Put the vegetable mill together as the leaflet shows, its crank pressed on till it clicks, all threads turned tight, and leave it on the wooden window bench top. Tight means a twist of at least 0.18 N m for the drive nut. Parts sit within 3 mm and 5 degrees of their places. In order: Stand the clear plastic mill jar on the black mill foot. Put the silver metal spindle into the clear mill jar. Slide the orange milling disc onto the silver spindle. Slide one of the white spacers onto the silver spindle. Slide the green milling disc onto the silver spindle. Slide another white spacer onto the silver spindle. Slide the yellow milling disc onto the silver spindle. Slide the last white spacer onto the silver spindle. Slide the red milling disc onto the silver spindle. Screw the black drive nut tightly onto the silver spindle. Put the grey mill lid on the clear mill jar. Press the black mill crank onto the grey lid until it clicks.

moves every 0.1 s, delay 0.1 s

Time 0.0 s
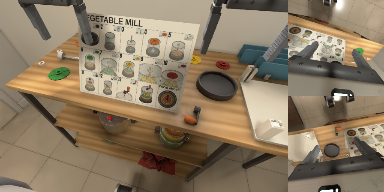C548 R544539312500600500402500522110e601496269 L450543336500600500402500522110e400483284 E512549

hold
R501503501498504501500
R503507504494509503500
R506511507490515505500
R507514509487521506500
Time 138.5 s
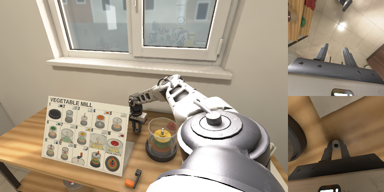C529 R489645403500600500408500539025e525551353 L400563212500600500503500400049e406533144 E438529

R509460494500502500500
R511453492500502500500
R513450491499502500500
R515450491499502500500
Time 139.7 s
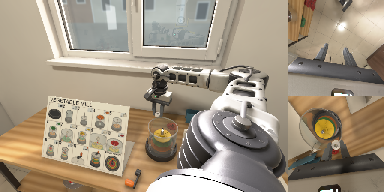C529 R516603386500600501411499546025e570540338 L400562212500600500503500400049e406533144 E438529

R519505488499501500500
R510503494
hold
hold
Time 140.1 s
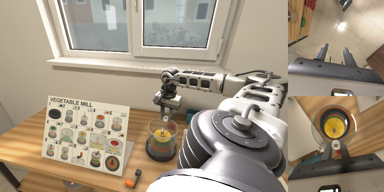C529 R525604380500600500412500547025e577541331 L400562212500600500503500400049e406533144 E438529

R499500500
hold
hold
R496501493
R493504486
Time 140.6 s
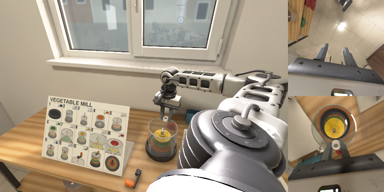C529 R525604380500600499412500547025e577541331 L400562212500600500503500400049e406533144 E438529

R492509484
R493514486
R495517491
R498517496
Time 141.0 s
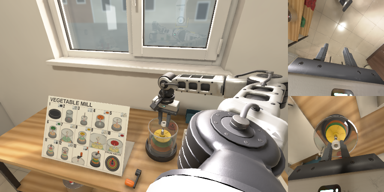C529 R522608374500600500412500547025e578541330 L400562212500600500503500400049e406533144 E438529

R500515499
R500513500e498502502
R500510500e497505502
R500506501e499501501
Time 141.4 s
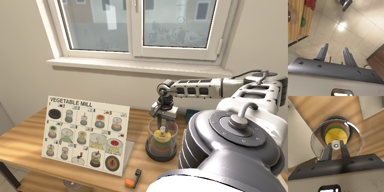C529 R521615373500600499412500547025e577540331 L400562212500600500503500400049e406533144 E438529

R500503501e499499501
R500502500
hold
hold
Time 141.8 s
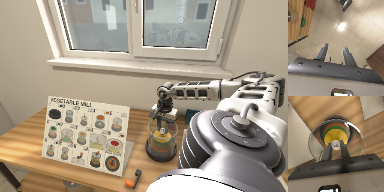C529 R521617373500600499412500547025e576541331 L400563212500600500503500400049e406533144 E438529

hold
R500504500
R500507500
R500508500
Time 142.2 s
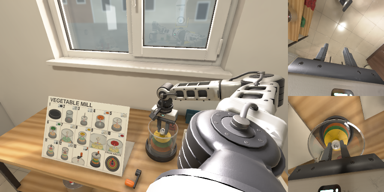C529 R521618373500600499412500547025e576541331 L400563212500600500503500400049e406533144 E438529

R500507500
R500504500
R500502500
hold
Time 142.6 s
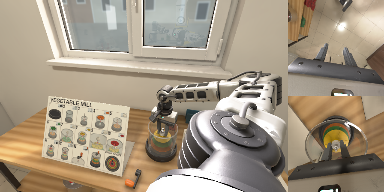C529 R521621373500600499412500547025e576541332 L400563212500600500503500400049e406533144 E438529

hold
R500501500500500500513
hold
R500500500
hold
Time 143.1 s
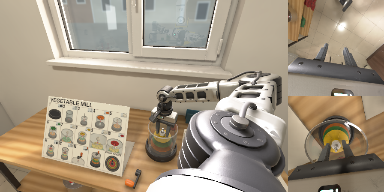C529 R521621373500600500412500547038e576541332 L400563212500600500503500400049e406533144 E438529

R500498500
R500492500
R500484500
R501476502500501499500
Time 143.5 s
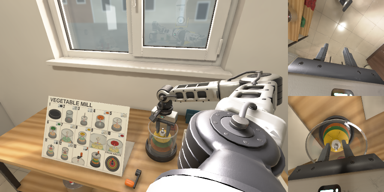C529 R521620373500600500412500547038e576541332 L400563212500600500503500400049e406533144 E438529

R503473506501502499503e504501496
R507475514501503499500e503502497
R512479522502505499500e500501500
R516487532503507498500e495501505
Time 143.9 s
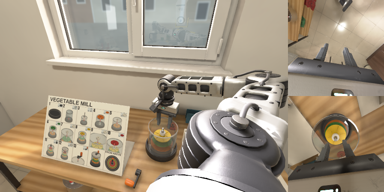C529 R522610375501600500413500549041e577541330 L400562212500600500503500400049e406533144 E438529

R520494539504508497500
R521500542504509497500
R521506541505509497500
R520515537505510496500
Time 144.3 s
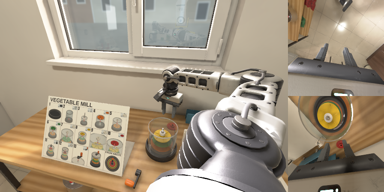C529 R530605389504600505418501558041e574541334 L400563212500600500503500400049e406533144 E438529

R518524532505510496500
R514533527504509496500
R512539522504509496500
R510539519504509497500
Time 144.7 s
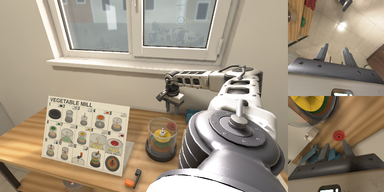C529 R539615406511599510429501570041e567539340 L400563212500600500503500400049e406533144 E438529

R509535516504508497500
R507526512503506497500
R505517508502504498500
R503508504
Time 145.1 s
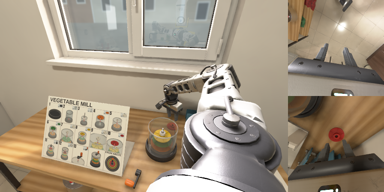C529 R542629412517598513437501578041e555540347 L400563212500600500503500400049e406533144 E438529

R501503501501500500500
hold
R500500500
R500501500
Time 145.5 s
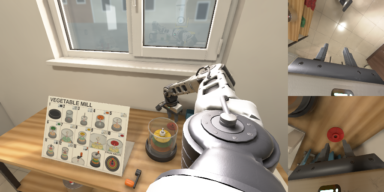C529 R543632414518597514439500579041e553541348 L400563212500600500503500400049e406533144 E438529

R501507501500502500500
R502515501500503500500
R503522502500503500500
R504524503500503500500
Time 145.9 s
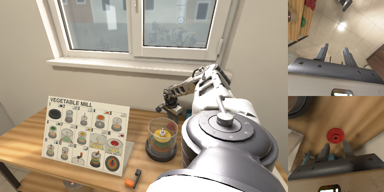C529 R544635414518597514441500581041e551541349 L400563212500600500503500400049e406533144 E438529

R503520502500502500500
R502513501500501500500
R501507501
hold
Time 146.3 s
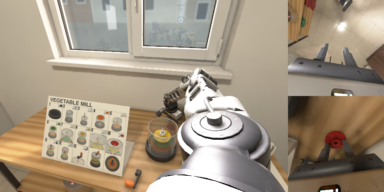C529 R545644415519597513443500582041e543546351 L400563212500600500503500400049e406533144 E438529

R500501500
hold
R500500500500500500460
hold
hold
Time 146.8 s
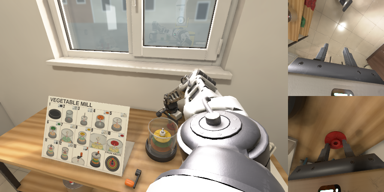C529 R545644415519597513443500582041e543547351 L400563212500600500503500400049e406533144 E438529

hold
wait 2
R500491498
R499481495500498500500
R497470492500496500500
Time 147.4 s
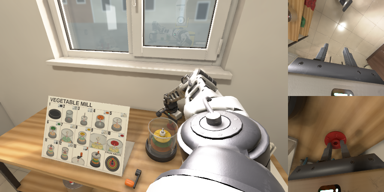C529 R545644415519597513443500582027e544545351 L400563212500600500503500400049e406533144 E438529

R495462489499495500500
R493456486499494500500e539488482
R493452485500493500500e536489480 Le501498499
R493451484500492500500e531490480 Le501499499
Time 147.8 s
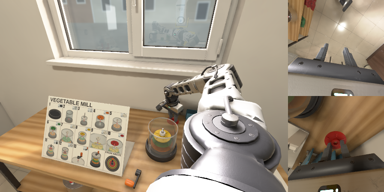C529 R543628410518597514437500578027e560540345 L400563212500600500503500400049e406533144 E438529

R493453482499492500500
R491460479499492500500
R489469474499492500500
R487481470499492500500
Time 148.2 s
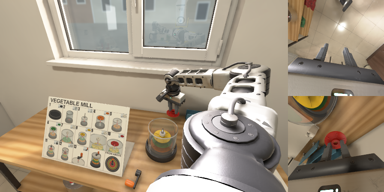C529 R539608402515597516428499570027e571537336 L400564212500600500503500400049e406533144 E438529

R486492470500493500500
R488499475500495500500
R491502481499497500500
R496502490
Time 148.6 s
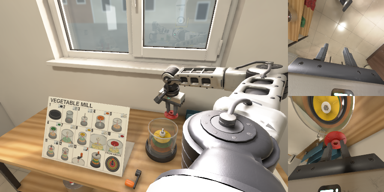C529 R534603390514597518422499562027e577535331 L400563212500600500503500400049e406533144 E438529

hold
hold
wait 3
R499500500
hold
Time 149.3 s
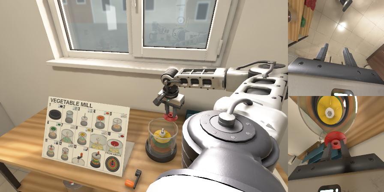C529 R533603388514598517421500561027e577534330 L400563212500600500503500400049e406533144 E438529

hold
hold
R495501494
R490501487e501503499
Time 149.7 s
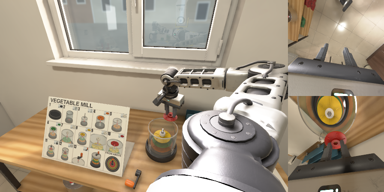C529 R532603387514598517421500561027e577534330 L400563212500600500503500400049e406533144 E438529

R485501480500501500500e501503499
R483502477e499502501
R483505477500501500500
R485509481
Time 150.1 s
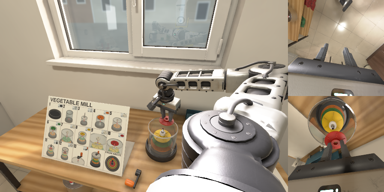C529 R526604379514597518422500562027e577535330 L400563212500600500503500400049e406533144 E438529

R490513487499501501500
R495516493
R498515497
R499513499
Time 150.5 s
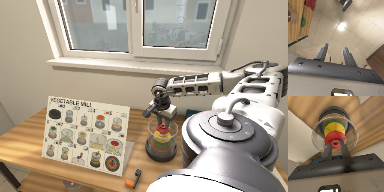C529 R522610374513598517422500563027e576534332 L400563212500600500503500400049e406533144 E438529

R500512500
R501511501
R500508501
R500506500
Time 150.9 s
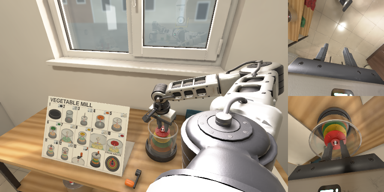C529 R522615374513598517422500563025e574534333 L400563212500600500503500400049e406533144 E438529

R500505499
hold
R500505500
hold
hold
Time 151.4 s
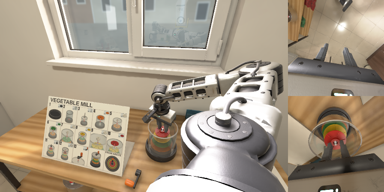C529 R522615374513598517422499563025e574534334 L400563212500600500503500400049e406533145 E438529

R500504500500498499500
R500503500500496499500
R499502500500493500500
R499500500500490500500
R499499501500490500500e502502498
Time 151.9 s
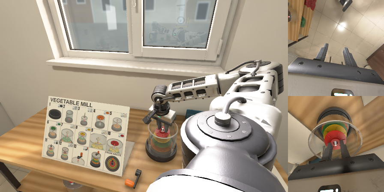C529 R522615374513598518419500558025e574534333 L400563212500600500503500400049e406533144 E438529

R499500501500491500500
R500502500
R501503499500498500500
hold
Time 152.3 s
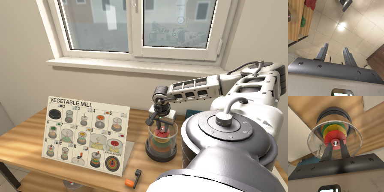C529 R521615374510598519412500548025e575534333 L400563212500600500503500400049e406533144 E438529

R500501500
hold
R500502500
hold
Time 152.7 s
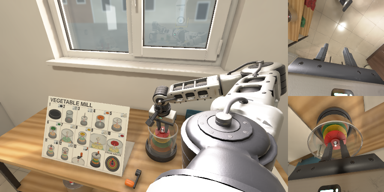C529 R522616374510598520412500547025e575534333 L400563212500600500503500400049e406533144 E438529

hold
R500502500499500500513
hold
R500501500500500500500
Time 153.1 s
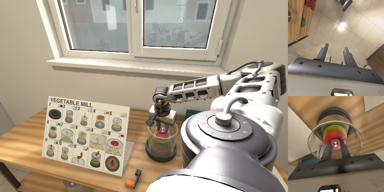C529 R522616374510598519412500547038e575534333 L400563212500600500503500400049e406533144 E438529

hold
R500495500
R499487500
R496478498499498500500
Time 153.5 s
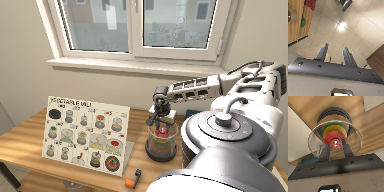C529 R522615374510598519412500547038e575534333 L400563212500600500503500400049e406533144 E438529

R490471496498495500500
R482467493497492501507
R473466490496488501500e493505507
R467466487495485501500e488508512
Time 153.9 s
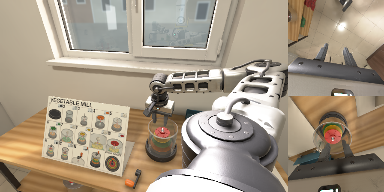C529 R516602372508598517408501539038e576534332 L400563212500600500503500400049e406533144 E438529

R464467486494484501500
R462468485493483501500
R461468484493482501500
R463469485494483501500
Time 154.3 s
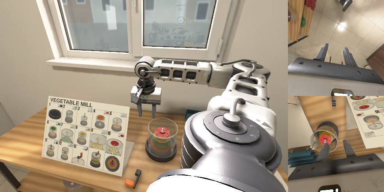C529 R500587365503600509401502514045e569536338 L400563212500600500503500400049e406533144 E438529

R467471487494485501500
R473477489495488501500
R480484492497491501500
R489490495498495501500
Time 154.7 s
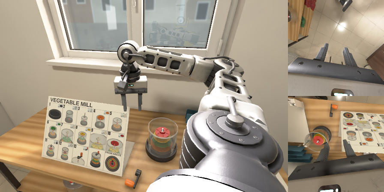C529 R488576360501600502400501495045e557536346 L400563212500600500503500400049e406533144 E438529

R496496498499498500500
hold
hold
hold
hold
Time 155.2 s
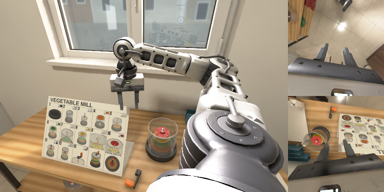C529 R485574359500600500400500490045e554536348 L400563212500600500503500400049e406533144 E438529

R500500500 B501500501
B506500505
B516500514
B527501525
R497501501 B538501535
